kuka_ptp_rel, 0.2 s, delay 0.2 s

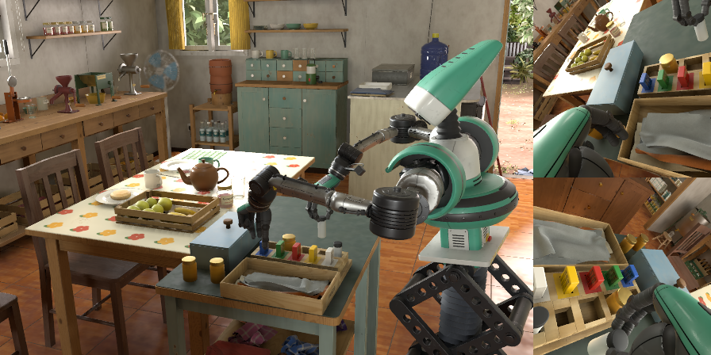R joints 99 34 -95 119 66 -56 41, 416 54 944, 1 -1 -100, 61 79 0, 20, tips 15 29 124, 23 63 125, 7 64 126, -10 43 56, -22 42 51. L joints 79 103 -69 110 116 -61 -36, 412 417 1003, 0 -1 -100, -78 63 0, 57, tips 15 -11 124, 24 -83 125, 6 -83 125, -10 -40 66, -22 -39 59. Torso joints 242. Base. Camera -361 1556 1594, 53 -80 -29, -84 -54 -2

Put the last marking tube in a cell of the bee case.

R: PTP_REL {A1 -0.10, A2 -2.88, A3 -0.79, A4 -0.44, A5 -1.50, A6 0.09, A7 2.44}
R: GRIP(5.1)
L: PTP_REL {A1 -0.16, A2 -0.05, A3 -0.23, A4 0.02, A5 -0.09, A6 0.27, A7 -0.06}
L: GRIP(57.0)
SET_torso({t1 1.8})
